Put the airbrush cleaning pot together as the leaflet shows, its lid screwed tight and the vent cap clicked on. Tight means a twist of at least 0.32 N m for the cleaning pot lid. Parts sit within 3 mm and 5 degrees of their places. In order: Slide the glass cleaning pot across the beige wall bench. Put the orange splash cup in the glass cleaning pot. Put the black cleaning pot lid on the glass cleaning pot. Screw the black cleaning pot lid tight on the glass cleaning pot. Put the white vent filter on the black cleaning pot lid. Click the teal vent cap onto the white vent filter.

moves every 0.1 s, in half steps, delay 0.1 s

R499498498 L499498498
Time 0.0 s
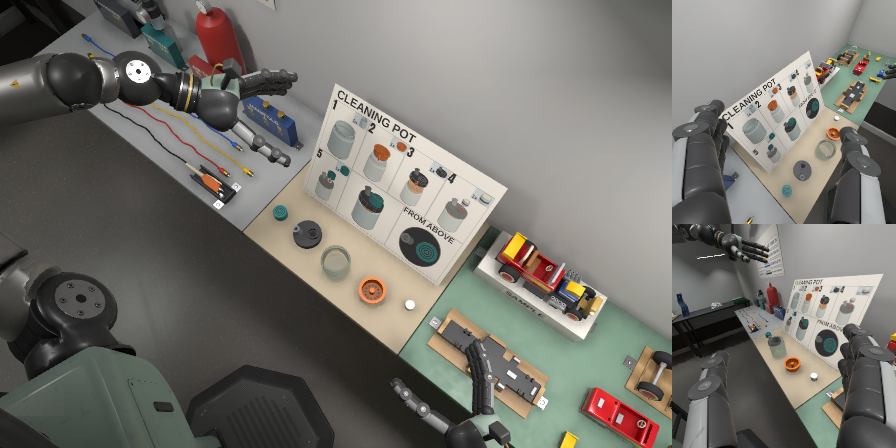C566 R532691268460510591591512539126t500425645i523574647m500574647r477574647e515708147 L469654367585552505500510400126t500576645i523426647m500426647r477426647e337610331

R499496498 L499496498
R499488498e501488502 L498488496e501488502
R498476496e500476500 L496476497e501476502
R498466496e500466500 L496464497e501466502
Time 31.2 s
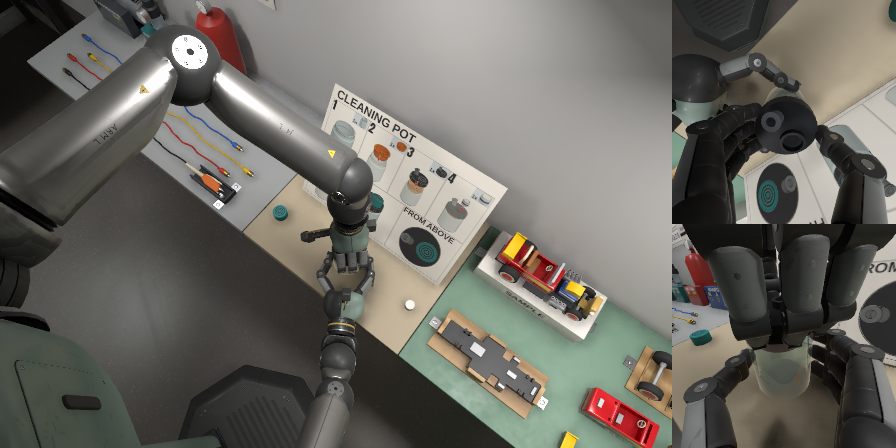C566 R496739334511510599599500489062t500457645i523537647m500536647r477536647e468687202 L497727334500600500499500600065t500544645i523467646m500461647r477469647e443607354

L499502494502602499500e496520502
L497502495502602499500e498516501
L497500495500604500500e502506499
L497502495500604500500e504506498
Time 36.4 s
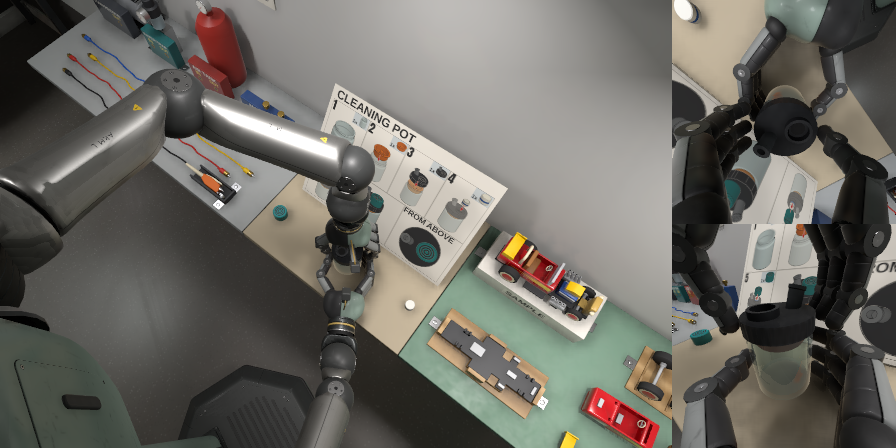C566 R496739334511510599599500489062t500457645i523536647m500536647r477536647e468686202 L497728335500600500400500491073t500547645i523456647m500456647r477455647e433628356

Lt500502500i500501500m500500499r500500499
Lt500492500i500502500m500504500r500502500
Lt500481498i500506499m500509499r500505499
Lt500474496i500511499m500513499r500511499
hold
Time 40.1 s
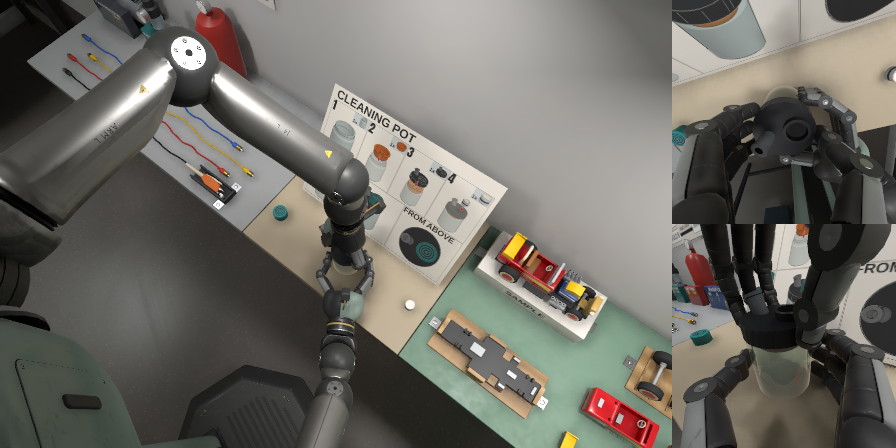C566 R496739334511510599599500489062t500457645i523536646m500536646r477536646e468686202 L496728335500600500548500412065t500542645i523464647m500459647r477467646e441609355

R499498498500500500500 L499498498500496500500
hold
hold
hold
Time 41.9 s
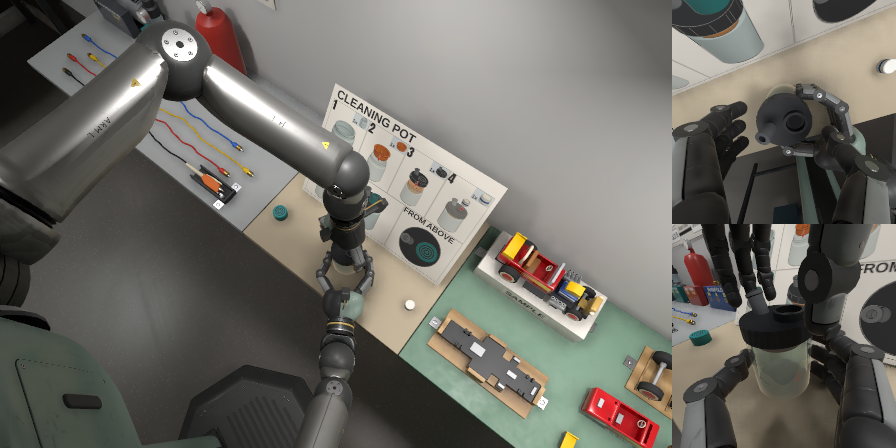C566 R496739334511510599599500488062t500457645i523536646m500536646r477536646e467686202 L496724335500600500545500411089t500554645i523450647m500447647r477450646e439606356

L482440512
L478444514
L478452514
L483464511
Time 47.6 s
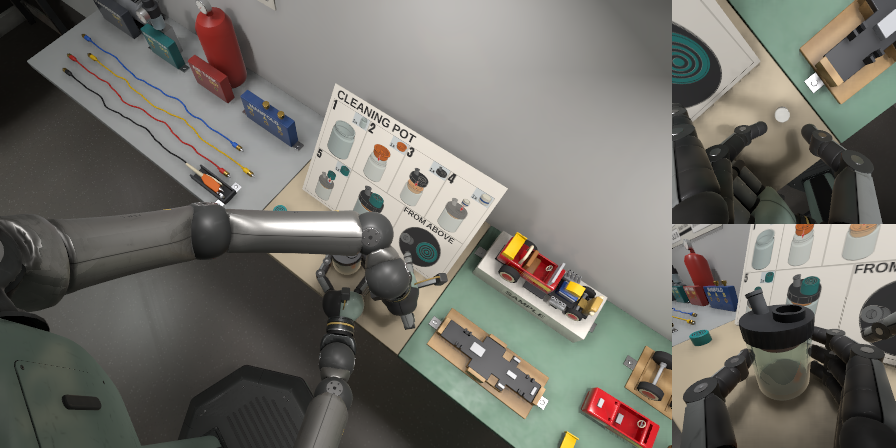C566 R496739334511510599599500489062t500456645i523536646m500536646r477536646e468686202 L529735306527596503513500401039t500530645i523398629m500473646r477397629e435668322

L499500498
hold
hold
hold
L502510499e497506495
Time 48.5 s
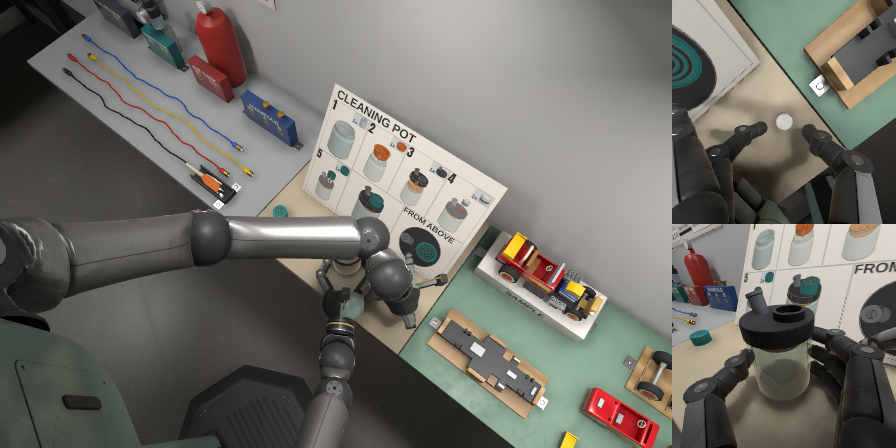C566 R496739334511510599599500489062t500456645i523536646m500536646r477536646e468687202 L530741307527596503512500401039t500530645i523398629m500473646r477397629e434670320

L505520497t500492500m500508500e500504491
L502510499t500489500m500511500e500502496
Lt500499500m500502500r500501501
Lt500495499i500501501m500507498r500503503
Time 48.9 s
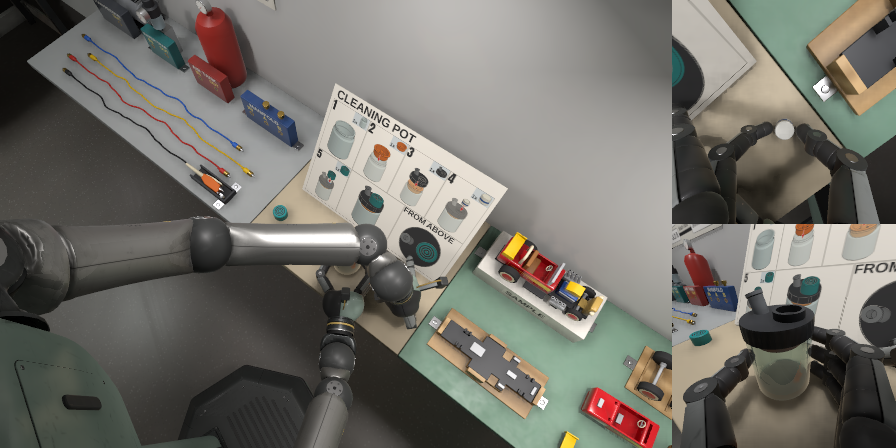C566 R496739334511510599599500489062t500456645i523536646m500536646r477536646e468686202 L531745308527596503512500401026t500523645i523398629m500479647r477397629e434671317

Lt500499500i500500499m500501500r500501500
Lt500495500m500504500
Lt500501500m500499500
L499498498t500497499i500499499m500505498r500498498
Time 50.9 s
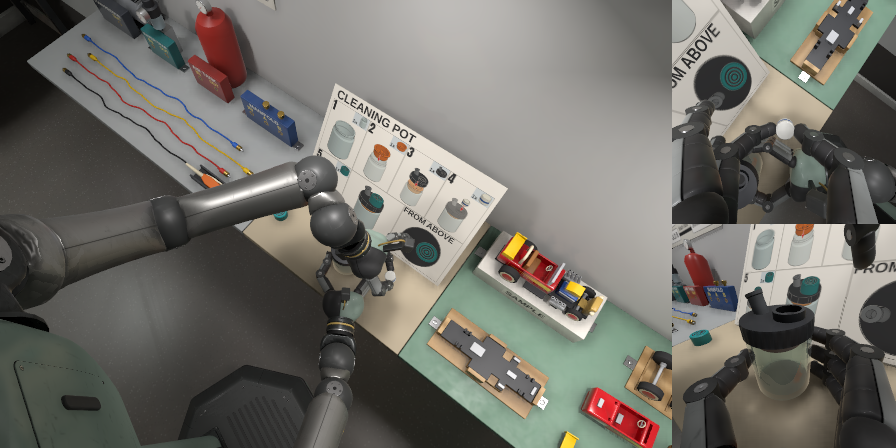C566 R496739334511510599599500489062t500456645i523536646m500536646r477536646e468686202 L516711317546588487483494402017t500519644i523418643m500485646r477422645e416673328

L447420558488534504500e467388617
L451428565489534508500e476380601
L452446571491532514500e489376583
L450470572497530520500e502378564
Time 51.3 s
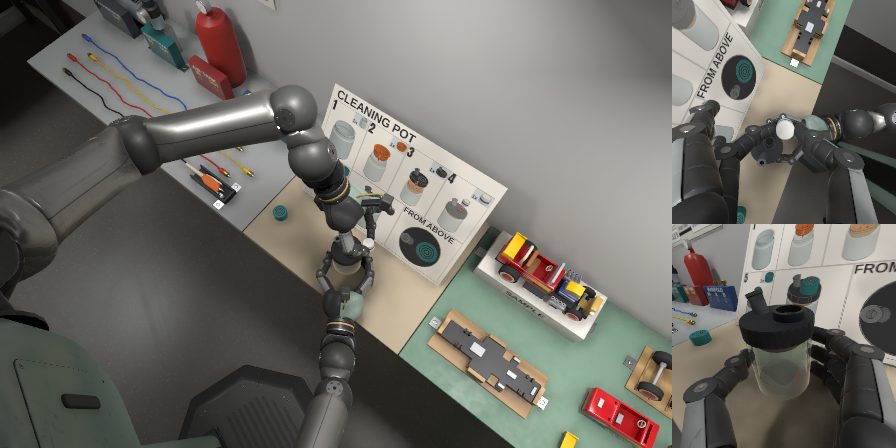C566 R496739334511510599599500488062t500456645i523536646m500536646r477536646e468686202 L506697328540588473463488408017t500519644i523422645m500485646r477422645e408650353

L454514554510520519500e501410540
L460562523524508515500e492452520
L471582493528500506500e492484506
L484576479525496500500e495508498
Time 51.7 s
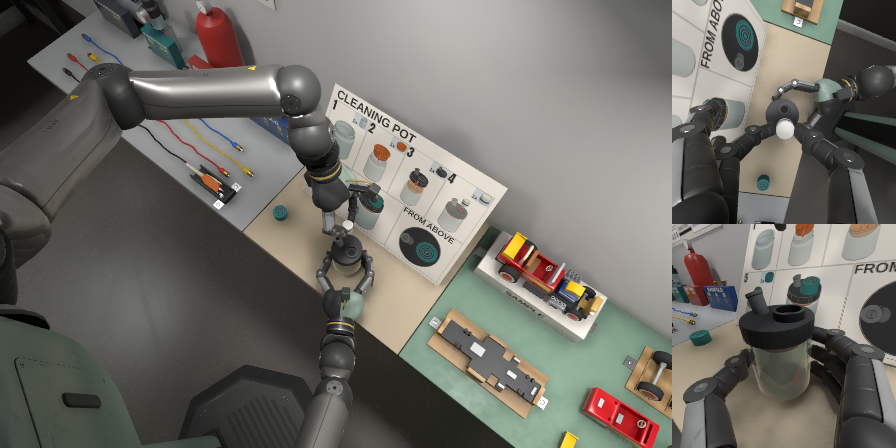C566 R496739334511510599599500489062t500456645i523536646m500536646r477536646e468686202 L495703339523594477452491413017t500519644i523422645m500485646r477422645e407631363

L497556477517496498500
L508540480
L510520490504498498500
hold
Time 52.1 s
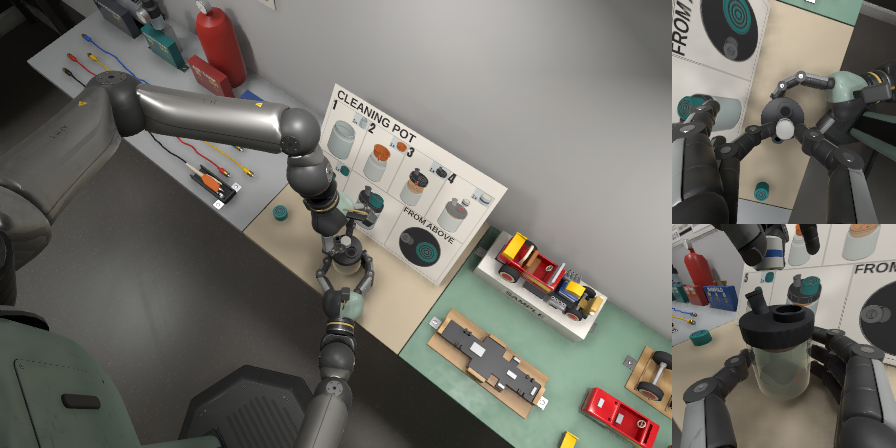C566 R496739334511510599599500489062t500456645i523536646m500536646r477536646e468687202 L496715335525596487454500411017t500519644i523422645m500485646r477422645e407634362

hold
hold
hold
hold
hold
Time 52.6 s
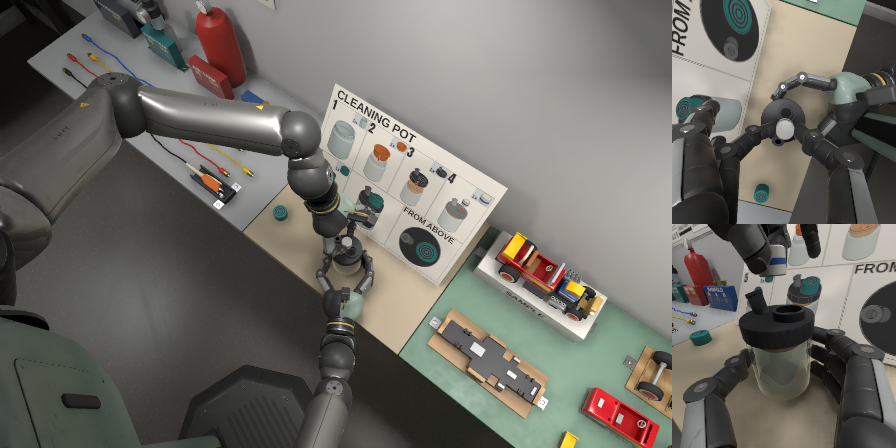C566 R496739334511510599599500489062t500456645i523536646m500536646r477536646e468687202 L496715335525596487454500411017t500519644i523422645m500485646r477422645e407635361

L505502493504500507500
L511510487507500512500
L515520485507500514500
L512526489507500514500
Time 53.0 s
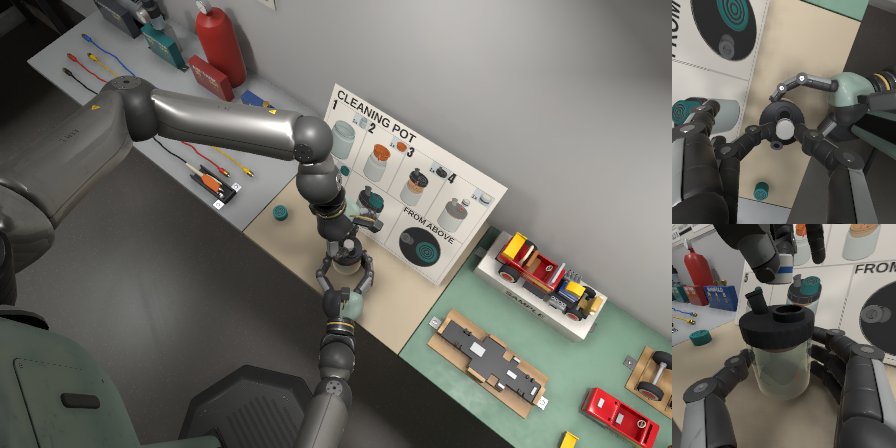C566 R496739334511510599599500489062t500456645i523536646m500536646r477536646e468687202 L497717334520598490454500411017t500519644i523422645m500485646r477422645e413636360

L507520492506500511500
L503510496504500507500
L501502497
L503502496502500499500
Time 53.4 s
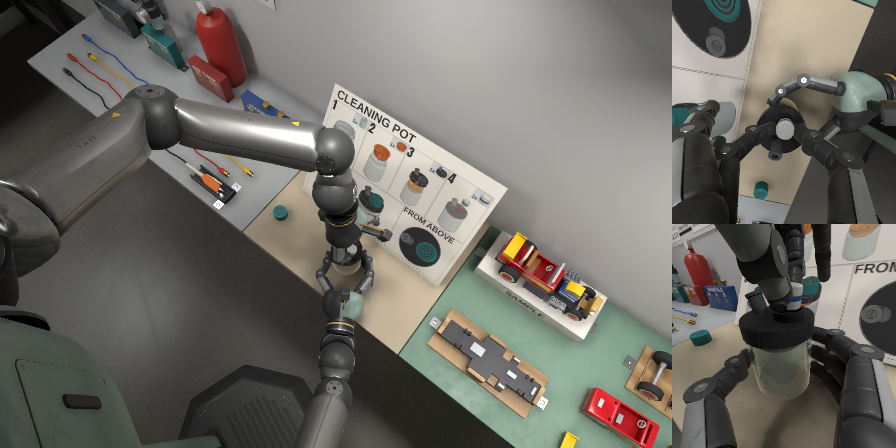C566 R496739334511510599599500488062t500456645i523536646m500536646r477536646e467687202 L499721333513599493454500411017t500519644i523422645m500485646r477422645e421637357

L502502495499500494500
L498502496494500489500
L495504498492500484500
L493504499491500482500
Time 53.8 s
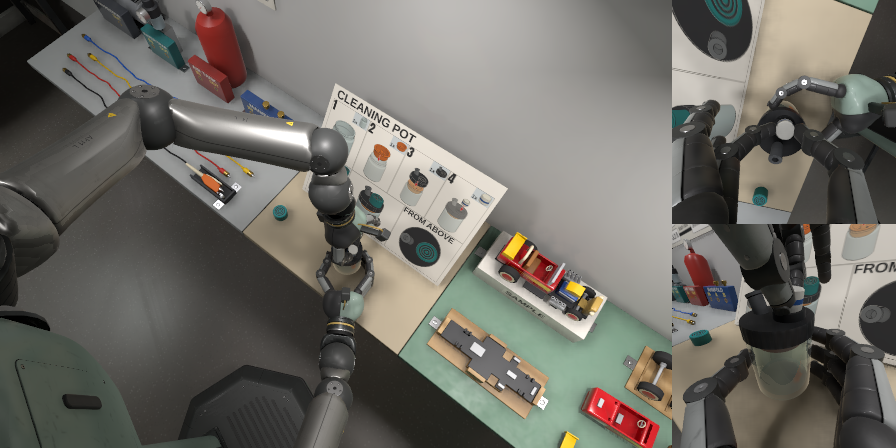C566 R496739334511510599599500489062t500456645i523536646m500536646r477536646e468687202 L499722333518598491454500411017t500519644i523422645m500485646r477422645e418638358

L495502498493500488500
hold
hold
Lt500494498m500510496
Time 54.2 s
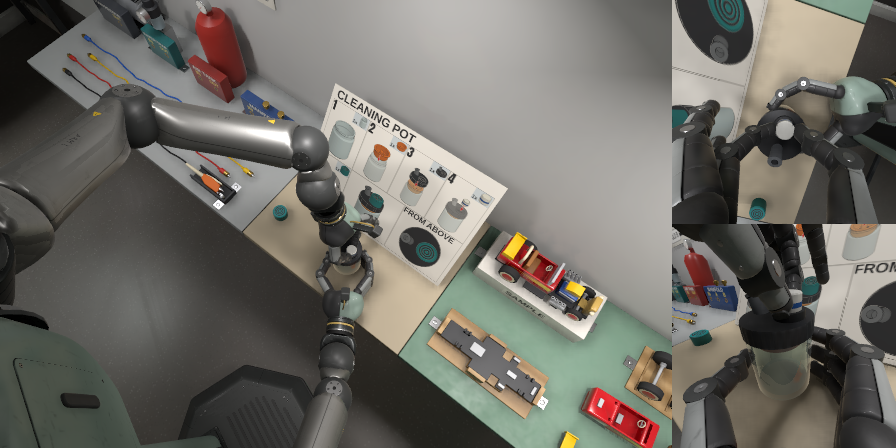C566 R496739334511510599599500488062t500456645i523536646m500536646r477536646e468687202 L498722333525596487454500411017t500519644i523422645m500485646r477422645e411639359

Lt500498499m500503499
L499500498t500501500m500499500
hold
Lt500501500
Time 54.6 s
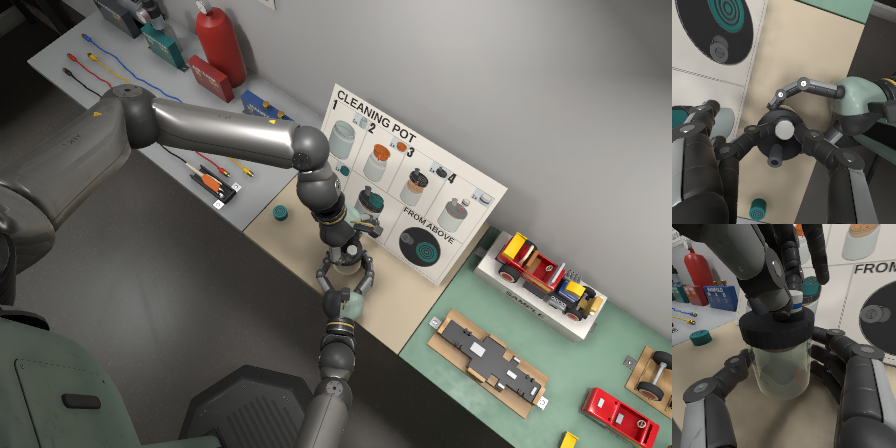C566 R496739334512510599599500488062t500456645i523536646m500536646r477536646e467687202 L499723333525596487454500411019t500520644i523422645m500483646r477422645e411639359

Lt500501500m500499500
Lt500503500m500497500
L496496497t500508500i500492496m500491500r500492496
L491482500t500508500i500486492r500484491
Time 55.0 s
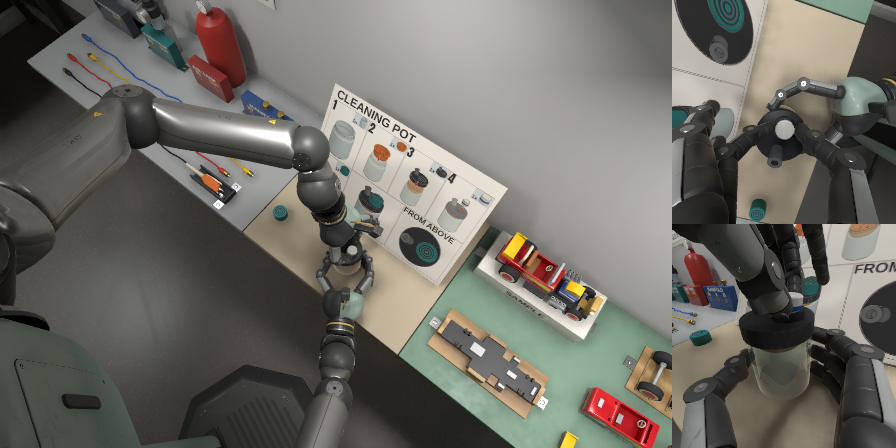C566 R496739334511510599599500489062t500456645i523536646m500536646r477536646e468687202 L499723333525596487454500411022t500521645i523422645m500482646r477422645e411639359

L485468506500498500500t500501500i500486492m500498500r500483490
L466464518500492500500t500502500i500487491m500498500r500484490
L445470529501484502500t500504500i500490493m500495500r500490492
L428478540501478502500t500509500i500492494m500491500r500493494
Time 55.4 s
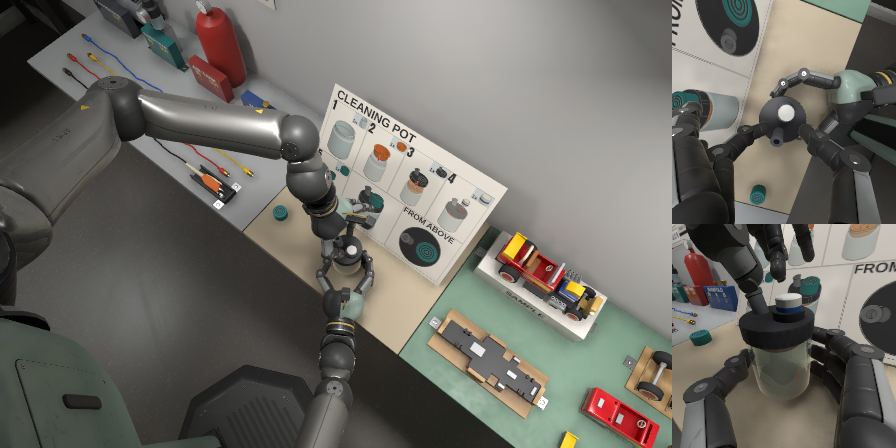C566 R496739334511510599599500489062t500456645i523536646m500536646r477536646e467687202 L493717336525596488458500409033t500527645i523407636m500476646r477403634e406636361

L421484547501474502500t500509500m500491500r500496496e423466516
L418486550499472503500i500496497
L418488550499472503500i500497498r500498499
L424492545501474502500i500497498e426488494
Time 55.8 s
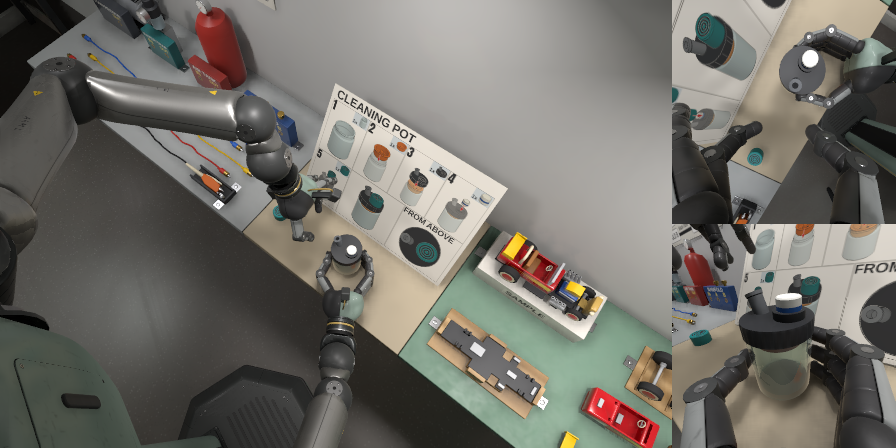C566 R496739334511510599599500489062t500456645i523536646m500536646r477536646e468687202 L478714346525596493474500403049t500534645i523400631m500467646r477399630e390629364

L429494542501476502500e430512483
L430510544499480503500e433512481
L433530549501484502500
L440548550501486502500
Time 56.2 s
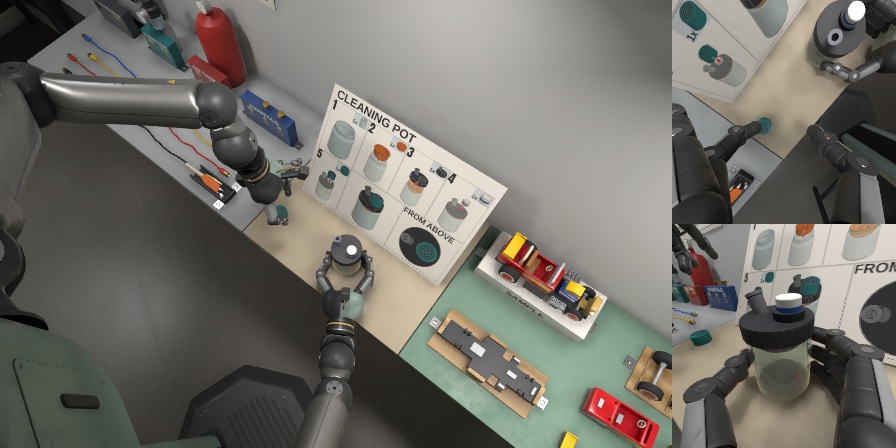C566 R496739334511510599599500489062t500456645i523536646m500536646r477536646e468686202 L463714356525597497492499400052t500536645i523397629m500466646r477397629e373629362

L452562541
L467566531500494500500
L481562519503494501500
L493550508503494501500
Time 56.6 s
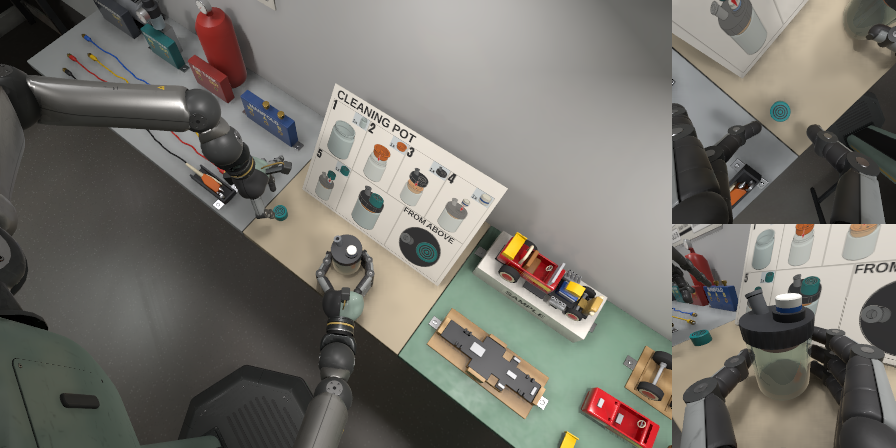C566 R496739334511510599599500489062t500456645i523536646m500536646r477536646e468686202 L452727366524597499499499400052t500536645i523397629m500466646r477397629e367628360

L499536503500494500500
L502520499500496500500
hold
hold
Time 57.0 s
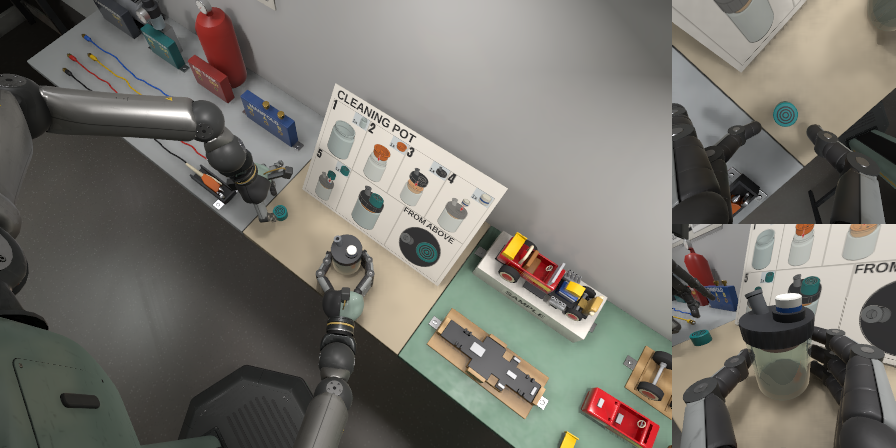C566 R496739334511510599599500489062t500456645i523536646m500536646r477536646e468686202 L452736368523597500503500400052t500536645i523397629m500466646r477397629e368632359

hold
L500498496
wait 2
L501500497
L503510496
L507522496502500499500
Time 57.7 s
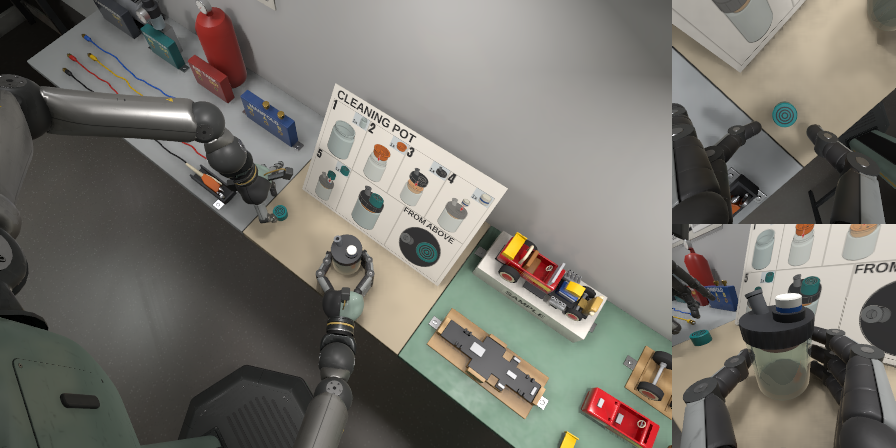C566 R496739334511510599599500489062t500456645i523536646m500536646r477536646e468686202 L452736367524597500503500400052t500536645i523397629m500466646r477397629e369632359

L509530495
L508532498t500499500m500501500
L505528497t500495500m500505500
L505520497t500492500m500508500
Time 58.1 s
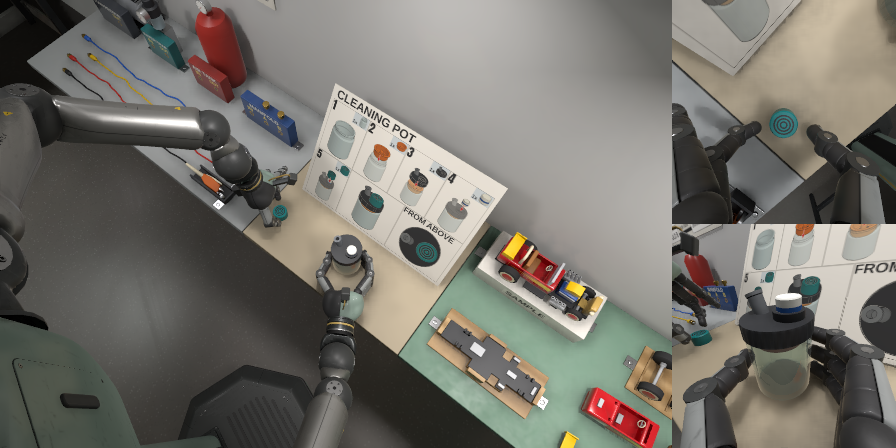C566 R496739334511510599599500489062t500456645i523536646m500536646r477536646e468686202 L454742367524597501503500400052t500536645i523397629m500466646r477397629e371637358

L503510496t500489500m500511500
Lt500489500m500510500
Lt500494499i500501501m500509498r500501501
Lt500486495i500504503m500522492r500504503
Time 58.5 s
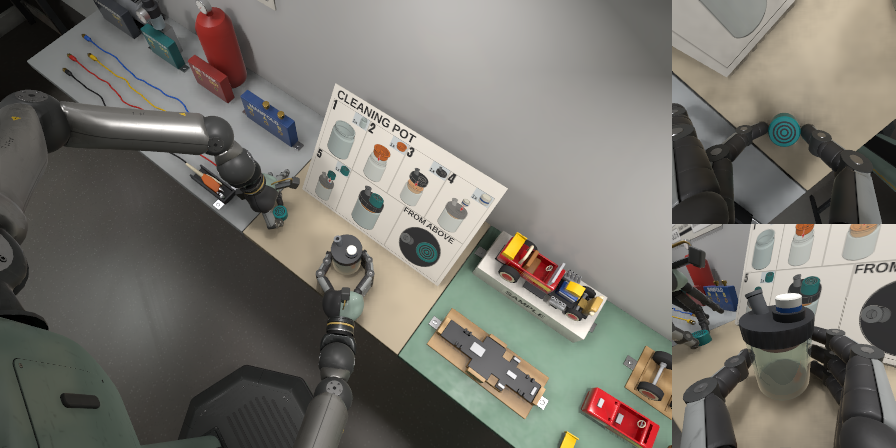C566 R496739334511510599599500489062t500456645i523536646m500536646r477536646e468686202 L455745367524597501503500400036t500528645i523397629m500474646r477397629e372639357

Lt500477491i500507506m500535483r500506505
Lt500475490i500507505m500536482r500507505
Lt500475490i500506505m500537482r500506505
Li500506505r500506505
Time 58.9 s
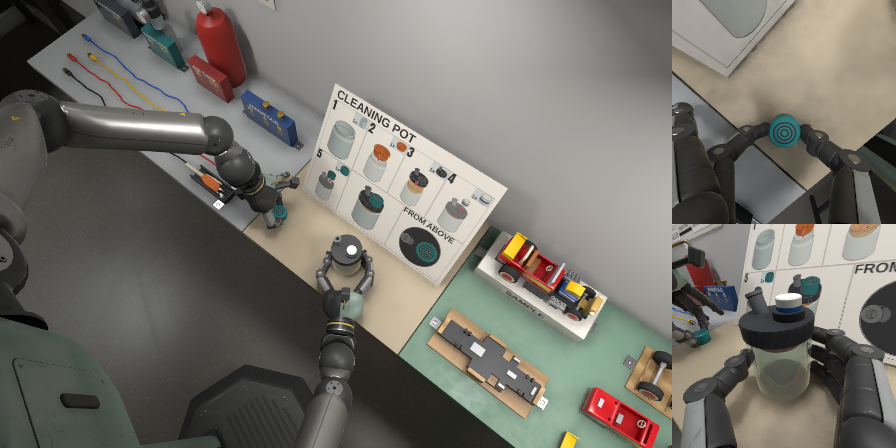C566 R496739334511510599599500489062t500456645i523536646m500536646r477536646e468686202 L454745367524597501503500400030t500525644i523402633m500478645r477402633e372639357

Lt500475490i500507504r500507504
Lr500507505
hold
Lr500507504
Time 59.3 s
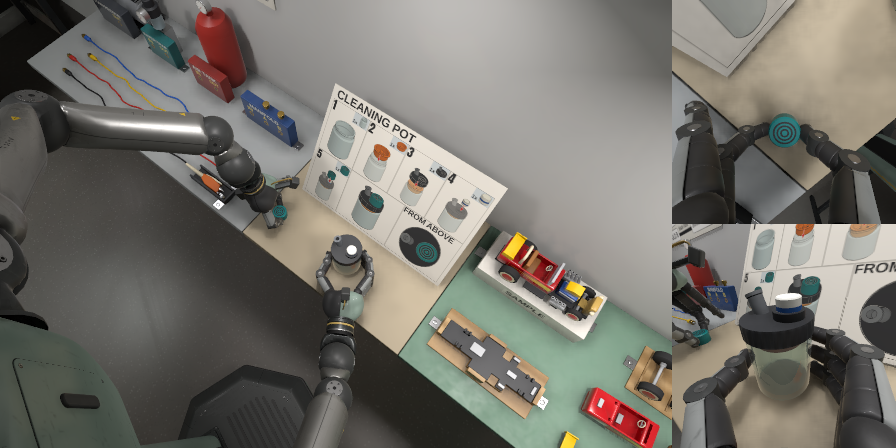C566 R496739334511510599599500489062t500456645i523536646m500536646r477536646e468686202 L454745367524597501503500400029t500525644i523412641m500478645r477411639e372639357

Lr500503502
hold
L501494497r500501500
L501478497r500500499
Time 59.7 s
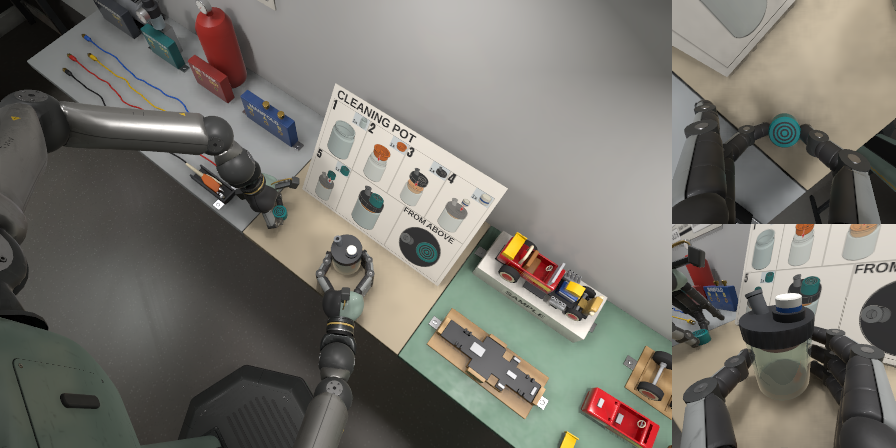C566 R496739334511510599599500489062t500456645i523536646m500536646r477536646e468686202 L454745367524597501503500400029t500525644i523416643m500478645r477414642e372639357

L504456495500502500500
L518432483500508500500r500503501
L533420469500514500500r500506503
L548414459500518500500
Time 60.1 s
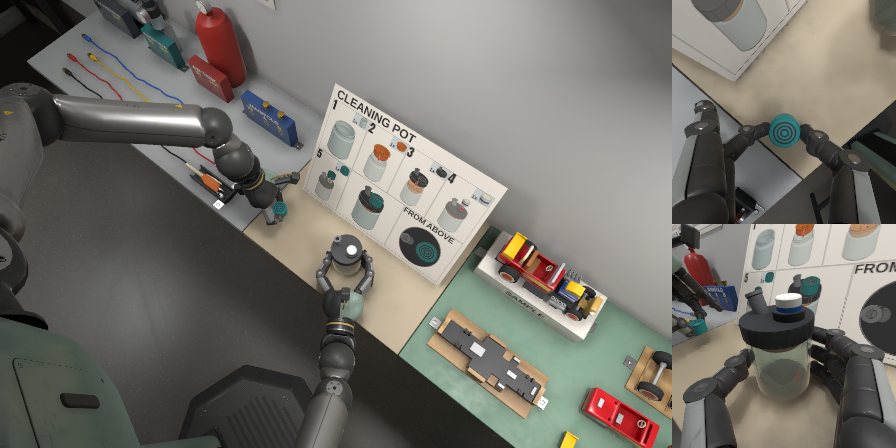C566 R496739334511510599599500489062t500456645i523536646m500536646r477536646e468686202 L455739367524597501502500400029t500525644i523416643m500478645r477415642e371635359

L556420452500520500500
L563418448500524500500e554500512
L561420449498524501500
L561420449498524501500e568494514
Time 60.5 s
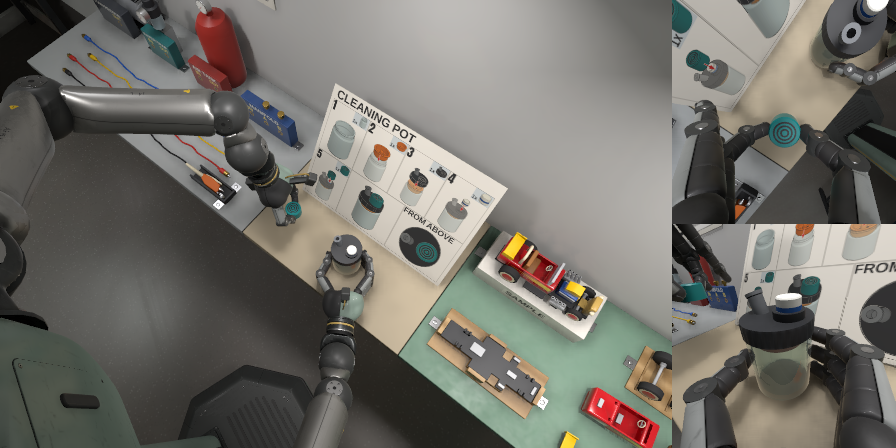C566 R496739334511510599599500489062t500456645i523536646m500536646r477536646e468686202 L468719356524597497485501401029t500525644i523416643m500478645r477421645e378634361

L562428447500524500500e572480516
L568456444500526500500e584474514
L570492440501526502500e590482507
L562524447501522502500e580496498
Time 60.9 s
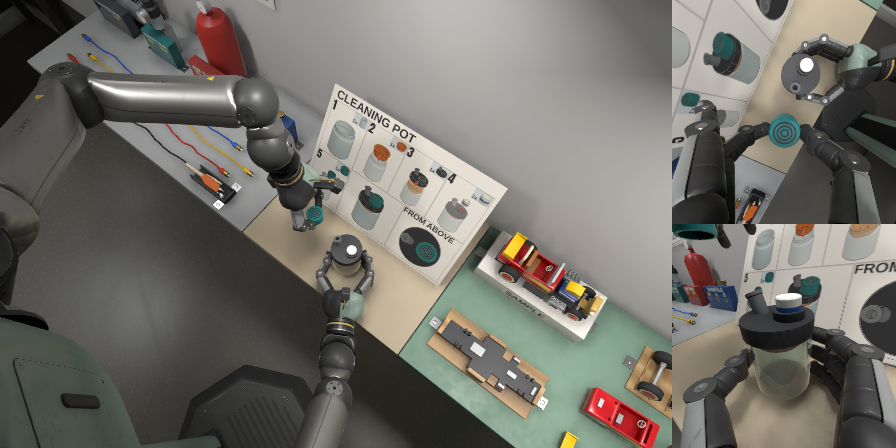C566 R496739334511510599599500489062t500456645i523536646m500536646r477536646e468686202 L481705345524597492468500405029t500525644i523416643m500478645r477421645e394631364

L549538460500516500500
L533538473499512498500
L520528483499508498500
L509514491
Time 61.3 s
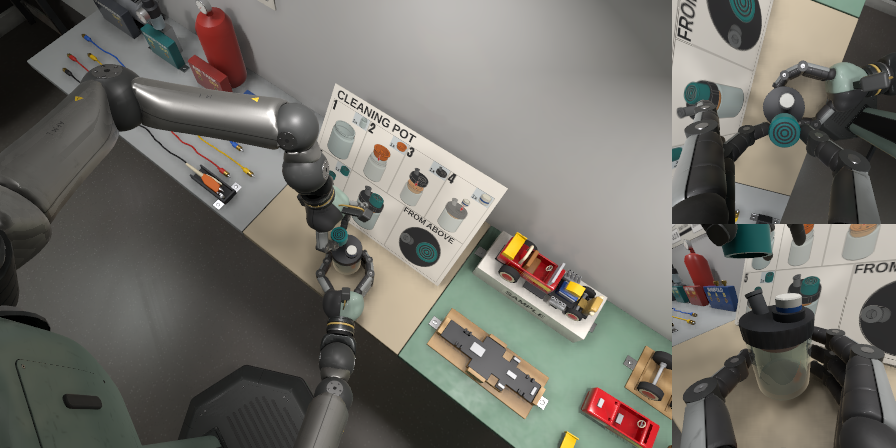C566 R496739334511510599599500489062t500456645i523536646m500536646r477536646e467687202 L493712337522597489455500411029t500525644i523416643m500478645r477421645e407632362

hold
hold
hold
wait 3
L505500493501500502500
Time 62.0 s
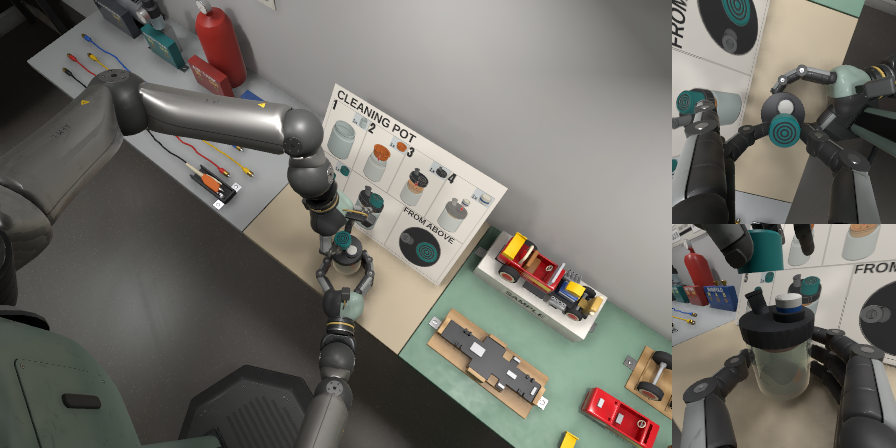C566 R496739334511510599599500489062t500456645i523536646m500536646r477536646e468687202 L494714336522597489454500411029t500525644i523416643m500478645r477421645e408634362

L512502489502500504500
L518504486503500505500
L516508487503500505500
L514514488505500504500
